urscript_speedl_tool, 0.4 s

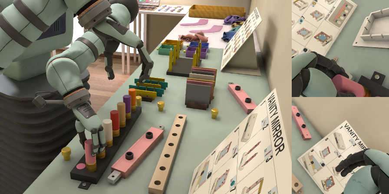R -35 212 539, 0 100 0, 99 0 -16, 49, tips 12 9 105, 20 70 106, 5 71 105. L -129 431 594, 0 100 0, -80 0 60, 21, tips 14 -20 105, 21 -54 105, 6 -53 106. Base. Camera 513, 1 43 90, 100 -1 0

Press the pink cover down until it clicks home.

speedl(in_tool([0.000, 0.000, 0.000, 0.00, 0.00, 0.00]), a=5) # right
rq_move(99) # right
set_thumb([0.000, 0.000, 0.000]) # right
set_index([0.000, 0.000, 0.000]) # right
set_middle([0.000, 0.000, 0.000]) # right
speedl(in_tool([0.001, -0.001, -0.018, 0.00, 0.00, 0.00]), a=5) # left
rq_move(165) # left
set_thumb([0.000, 0.014, 0.001]) # left
set_index([0.000, -0.014, 0.000]) # left
set_middle([0.000, -0.017, 0.001]) # left
set_base([0.000, 0.000, 0.000])
